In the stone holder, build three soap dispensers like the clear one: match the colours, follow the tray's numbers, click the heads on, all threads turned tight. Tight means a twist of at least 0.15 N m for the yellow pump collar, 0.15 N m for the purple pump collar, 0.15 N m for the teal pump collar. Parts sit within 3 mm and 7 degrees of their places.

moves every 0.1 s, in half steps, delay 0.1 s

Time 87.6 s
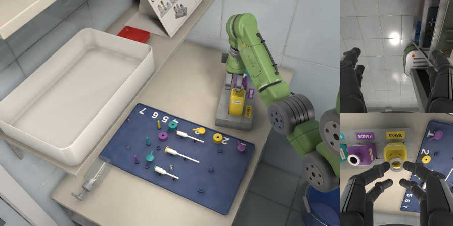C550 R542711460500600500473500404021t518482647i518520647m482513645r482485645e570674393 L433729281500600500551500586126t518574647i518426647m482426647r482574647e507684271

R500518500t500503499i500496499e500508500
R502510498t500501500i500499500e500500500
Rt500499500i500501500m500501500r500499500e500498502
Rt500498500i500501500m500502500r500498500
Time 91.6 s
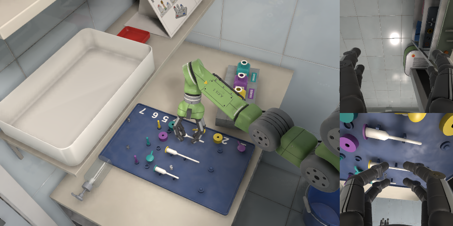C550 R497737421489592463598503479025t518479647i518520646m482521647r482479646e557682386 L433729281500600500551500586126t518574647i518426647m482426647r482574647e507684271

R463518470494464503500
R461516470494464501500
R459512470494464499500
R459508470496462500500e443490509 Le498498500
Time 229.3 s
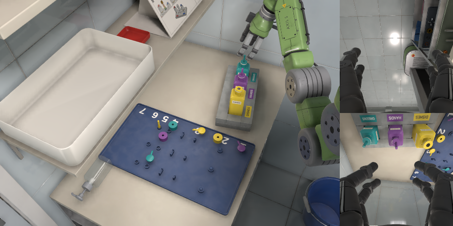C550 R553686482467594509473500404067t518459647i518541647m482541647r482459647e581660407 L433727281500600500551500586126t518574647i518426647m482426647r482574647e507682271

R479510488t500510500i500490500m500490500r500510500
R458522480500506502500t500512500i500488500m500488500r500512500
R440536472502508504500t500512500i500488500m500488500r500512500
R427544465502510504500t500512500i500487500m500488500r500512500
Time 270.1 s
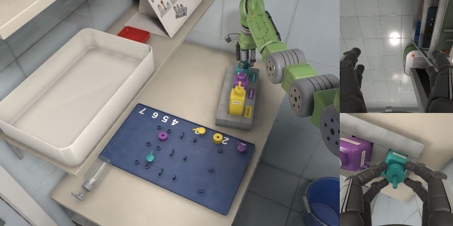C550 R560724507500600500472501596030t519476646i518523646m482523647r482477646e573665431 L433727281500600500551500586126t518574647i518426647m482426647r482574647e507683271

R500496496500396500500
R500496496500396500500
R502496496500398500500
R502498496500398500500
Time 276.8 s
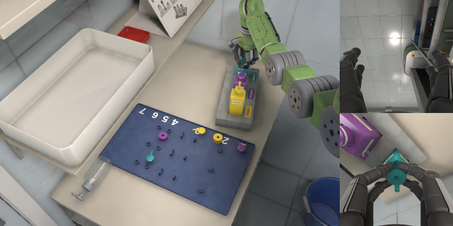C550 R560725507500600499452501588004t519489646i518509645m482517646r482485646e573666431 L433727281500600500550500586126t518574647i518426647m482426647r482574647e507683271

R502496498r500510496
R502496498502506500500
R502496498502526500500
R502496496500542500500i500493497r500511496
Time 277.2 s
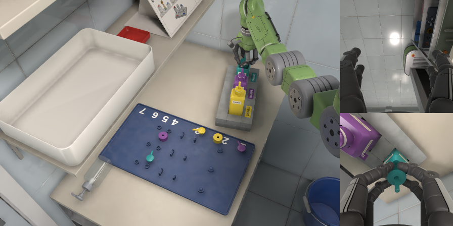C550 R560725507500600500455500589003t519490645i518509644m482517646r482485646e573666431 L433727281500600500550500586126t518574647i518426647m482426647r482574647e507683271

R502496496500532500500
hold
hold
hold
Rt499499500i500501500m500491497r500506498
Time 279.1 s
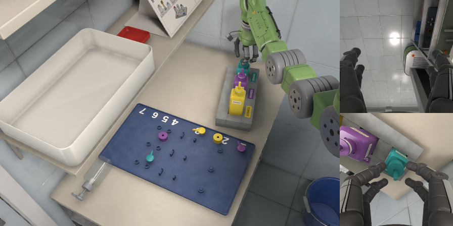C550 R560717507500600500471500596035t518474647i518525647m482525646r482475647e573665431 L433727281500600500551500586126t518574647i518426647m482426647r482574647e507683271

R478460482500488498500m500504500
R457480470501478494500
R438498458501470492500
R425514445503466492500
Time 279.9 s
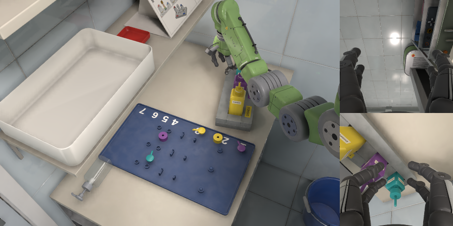C550 R536717490508600506438500579042t518471647i518529647m482529647r482471647e560676420 L433727281500600500550500586126t518574647i518426647m482426647r482574647e507683271

R433546422507470495500
R433548422506470497500
R433548422506470497500
R433546422509468495500
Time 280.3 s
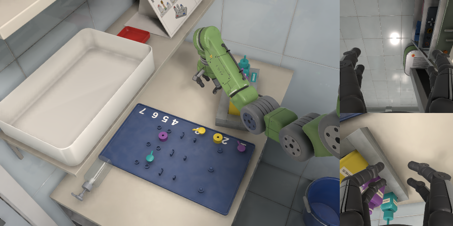C550 R519728472510599514420499560042t518471647i518529647m482529647r482471647e554693402 L433727281500600500551500586126t518574647i518426647m482426647r482574647e507683271

R431544421508466497500
R429542421508466497500
R427538425508466497500
R422532429508464497500
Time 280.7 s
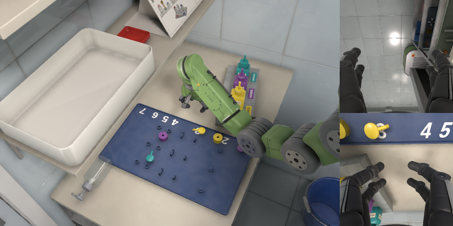C550 R506736457508597522409499541042t518471647i518529647m482529647r482471647e551700392 L433727281500600500551500586126t518574647i518426647m482426647r482574647e507683271

R418526430508462497500
R416524432506462497500
R416518434506464499500
R423514439508466501500
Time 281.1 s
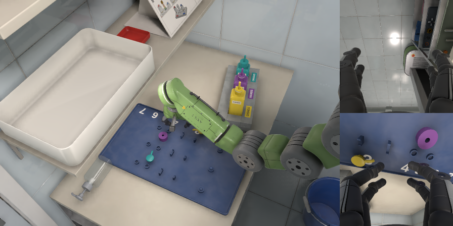C550 R487742443504596529401500514042t518471647i518529647m482529647r482471647e546703382 L433727281500600500551500586126t518574647i518426647m482426647r482574647e507683271

R433512448508470501500
R453510462504480500500
R472504477502488500500
R489502489
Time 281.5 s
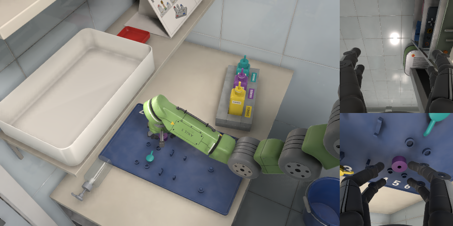C550 R474745433499594534400500496042t518471647i518529647m482529647r482471647e542703377 L433728281500600500551500586126t518574647i518426647m482426647r482574647e507683271

R498500498500498502500
hold
hold
hold
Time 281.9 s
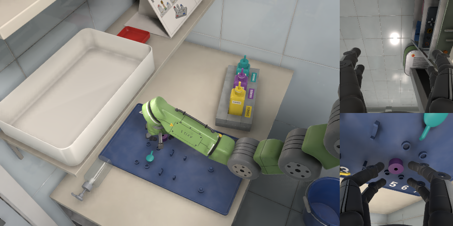C550 R473745432498594534400500494042t518471647i518529647m482529647r482471647e541703376 L433727281500600500551500586126t518574647i518426647m482426647r482574647e507683271

hold
R504498500
R504498502
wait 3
R501504506
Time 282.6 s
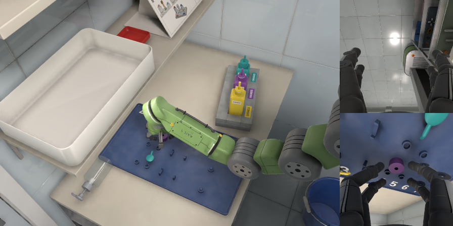C550 R473745433498594534400500494042t518471647i518529647m482529647r482471647e541703376 L433727281500600500550500586126t518574647i518426647m482426647r482574647e507683271

R501512512
R502520522
R501526528
R502524524
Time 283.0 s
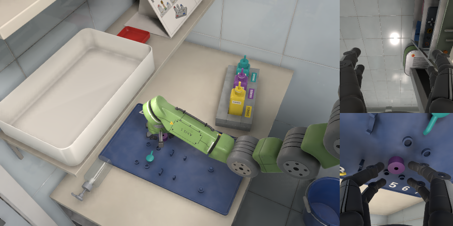C550 R473749436498594534400500494042t518471647i518529647m482529647r482471647e541703378 L433728281500600500551500586126t518574647i518426647m482426647r482574647e507683271

R501514516
hold
hold
R502498500t500503500i500497500m500497500r500503500
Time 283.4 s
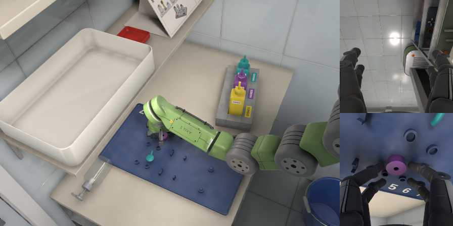C550 R473752439498594534400500494042t518471647i518529647m482529647r482471647e541702379 L433727281500600500551500586126t518574647i518426647m482426647r482574647e507683271

Rt500508500i500491500m500492500r500509500
Rt500512500i500488500m500488500r500512500
Rt500506500i500495500m500495500r500505500
Rt500503498i500494498m500497498r500504498
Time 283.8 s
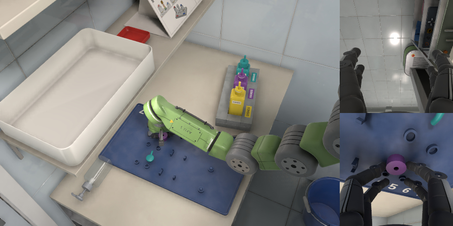C550 R473751439498594534400500494031t518477647i518524648m482521647r482479647e541702379 L433727281500600500551500586126t518574647i518426647m482426647r482574647e507683271

Rt500506497i500488496m500494497r500506497
Rt500508496i500485494m500491496r500509496
Ri500487495
Rt500511497i500485495m500494498r500506498
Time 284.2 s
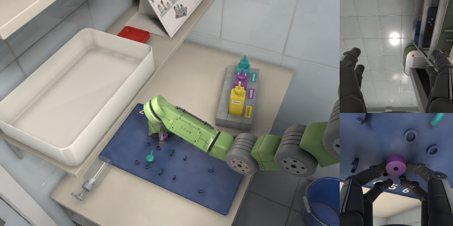C550 R473752439498594534400500494030t518476646i518523646m482514643r482486644e541702379 L433728281500600500551500586126t518574647i518426647m482426647r482574647e507683271

Ri500486496
Rm500498500
R502496498
R502486498
R506472501500498500500
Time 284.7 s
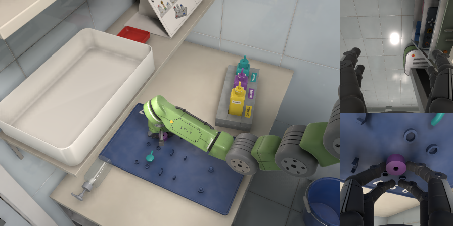C550 R473751439498594534400500494030t518477646i518523646m482510642r482491642e541702379 L433727281500600500551500586126t518574647i518426647m482426647r482574647e507683271

R523458510502490500500
R543448518502482500500
R562444530500474502500
R577444539500466500500
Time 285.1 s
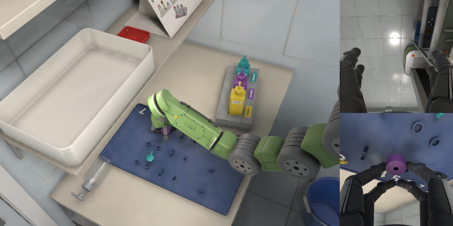C550 R477743441495594535401500487030t518477646i518523646m482510642r482491642e544703380 L433728281500600500551500586126t518574647i518426647m482426647r482574647e507683271

R584448546500462500500
R584448546500462500500
R584448548500462498500
R584450548500462498500
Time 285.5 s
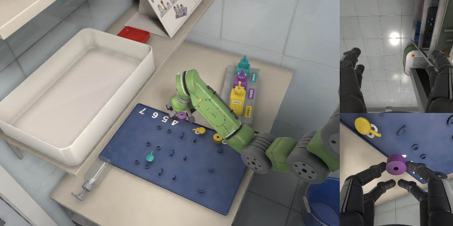C550 R493732450485594532408498462030t518477646i518523646m482510642r482491642e554705383 L433727281500600500550500586126t518574647i518426647m482426647r482574647e507682271

R586450548500462498500
R586448548500462498500
R584448548498462498500
R584448548500462498500
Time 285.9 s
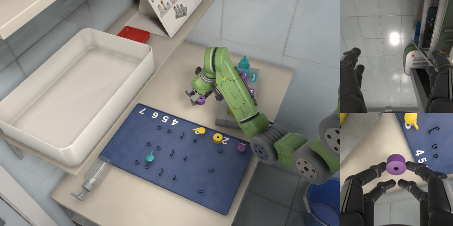C550 R511721461477594527422499437030t518477646i518523646m482510642r482491642e562703389 L433727281500600500550500586126t518574647i518426647m482426647r482574647e507682271

R586448548500462498500
R586450548500460496500
R584452548500460498500
R582456548500462498500
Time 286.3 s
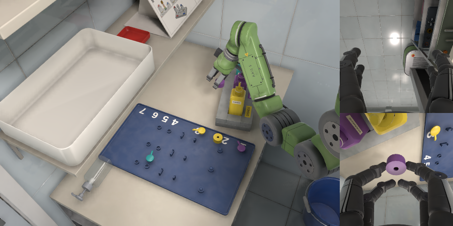C550 R531709472471594518446500416030t518477646i518523646m482510642r482491642e571691402 L433727281500600500550500586126t518574647i518426647m482426647r482574647e507683271

R580468546502464498500e537442538 Le498502500
R573478541502468500500
R554490527502476500500
R533498515502486500500
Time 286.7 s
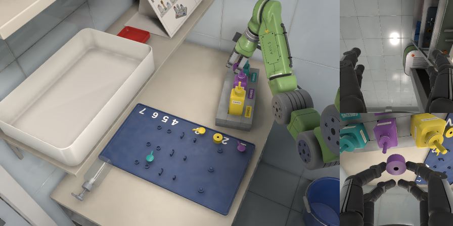C550 R545703481468594511467500406030t518477646i518523646m482510642r482491642e577682408 L433727281500600500551500586126t518574647i518426647m482426647r482574647e507683271

R516500505
hold
R500498496500500500500
hold
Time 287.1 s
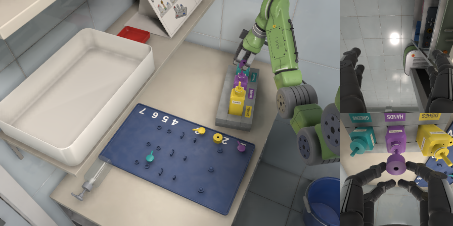C550 R550704484467594509473500404030t518477646i518523646m482510642r482491642e579681410 L433727281500600500551500586126t518574647i518426647m482426647r482574647e507683271

hold
hold
R500498498
R500504498
R498514496
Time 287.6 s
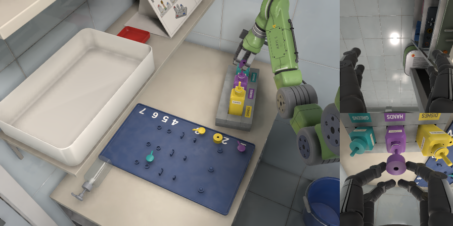C550 R550704484467594509473500404030t518477646i518523646m482510642r482491642e579681410 L433727281500600500551500586126t518574647i518426647m482426647r482574647e507683271

R498522496
R500524496
R500522498
R500518498
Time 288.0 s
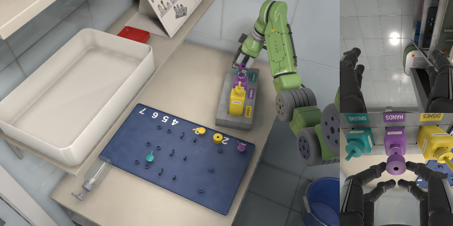C550 R549709483467594509473500404030t518477646i518523646m482510642r482491642e579683409 L433727281500600500551500586126t518574647i518426647m482426647r482574647e507683271

R502510498
hold
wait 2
R500498496
hold
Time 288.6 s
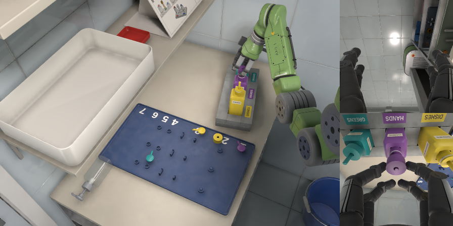C550 R550711483467594509473500404030t518477646i518523646m482510642r482491642e580685409 L433727281500600500551500586126t518574647i518426647m482426647r482574647e507683271

R500506498
R500514500
R502518500
R502518498
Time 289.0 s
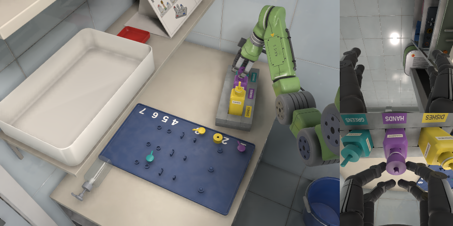C550 R549714484467594509473500404030t518477646i518523646m482510642r482491642e579687408 L433727281500600500551500586126t518574647i518426647m482426647r482574647e507683271

R502516498
R500514498
R500506498
hold
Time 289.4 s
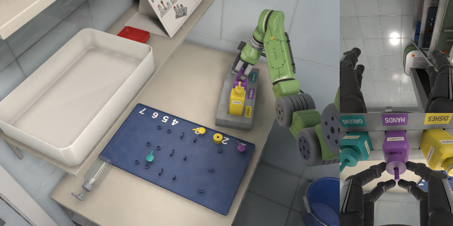C550 R549717484467594509473500404030t518477646i518523646m482510642r482491642e580688408 L433727281500600500551500586126t518574647i518426647m482426647r482574647e507683271

R502498496
hold
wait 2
R500498496
R498498496
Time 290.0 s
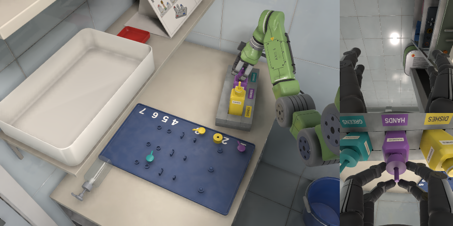C550 R550717484467594509473500404030t518477646i518523646m482510642r482491642e580688408 L433727281500600500551500586126t518574647i518426647m482426647r482574647e507683271

hold
R500498496
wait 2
Rt500509497i500487496
Rt500504499i500494499
Rt500499500i500501500
Rt500499500m500501500r500499500
Rt500498500i500502500m500502500r500498500
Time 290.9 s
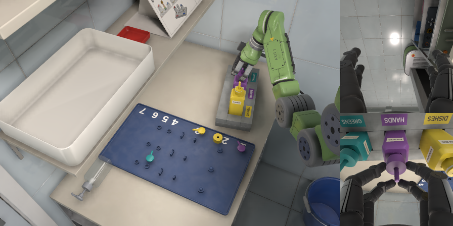C550 R549717483467594509473500404033t518475647i518525647m482510642r482491642e580689407 L433727281500600500551500586126t518574647i518426647m482426647r482574647e507683271

Rt500498500i500502500m500503500r500497500
Rt500496500i500504500m500505501r500495501
Rt500494500i500505500m500514503r500486503
Ri500503500m500515503r500485503
Rt500498500m500513503r500487503
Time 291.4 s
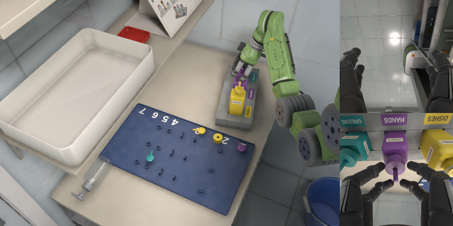C550 R549717483467594509473500404041t518471647i518529647m482516644r482485643e580689407 L433727281500600500551500586126t518574647i518426647m482426647r482574647e507683271

Rt500501500r500492502
R502498498498500496500m500504501
R504500496497500490500
R506500497496500482500
